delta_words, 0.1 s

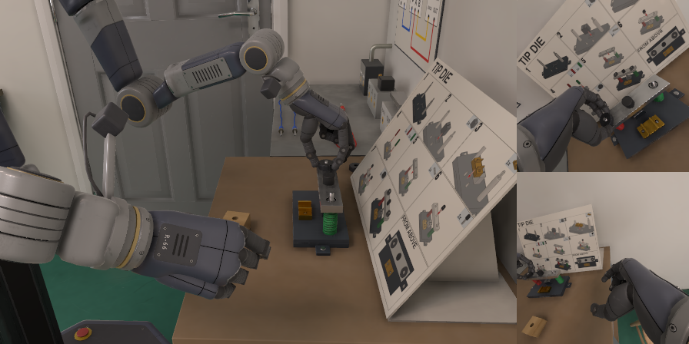R -39 317 431, 24 67 71, 95 0 -32, 31, tips 15 15 125, 15 79 125, 6 44 74, -10 40 66, -21 39 60. L 118 371 773, 4 100 0, -98 4 17, 22, tips 15 -27 124, 25 -64 126, 6 -64 125, -10 -41 57, -21 -40 52. Base. Camera 468, -1 45 89, 100 3 0

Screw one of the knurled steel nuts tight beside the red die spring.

R right 0 close 1t500500500i501500501m500500499r500500500l500500500 L up 1 cw 7 close 15t503476491i497513495m499511495r500499499l500499499 B500500500
